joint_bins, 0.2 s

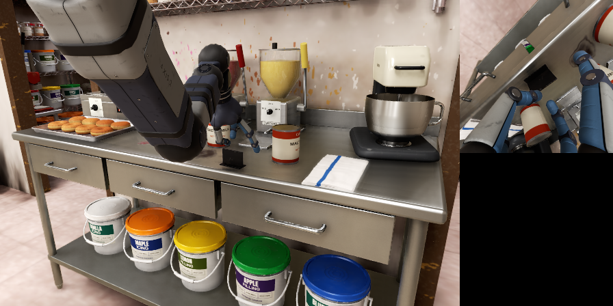R joints -22 39 84 -1 -98 12, 545 223 82, 39 16 -91, 90 16 41, 19, tips 0 2 140, 86 0 147, 0 38 147, -86 0 147. Torso joints 598. Base. Camera -174 -299 336, 77 55 -30, 58 -82 -2

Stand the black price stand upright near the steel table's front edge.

128 129 112 127 143 129 32 128 128 128 128 128 128 128 128 128 128 128 128 128 128 128 128
